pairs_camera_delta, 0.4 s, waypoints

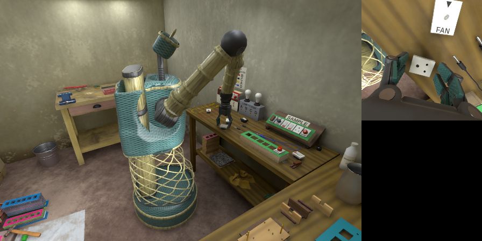R 320 25 1421, 3 90 44, 90 16 -40, 72. Base. Camera 1444, -4 -90 -44

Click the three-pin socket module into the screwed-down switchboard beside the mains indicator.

position x=+0 y=+2 z=+1
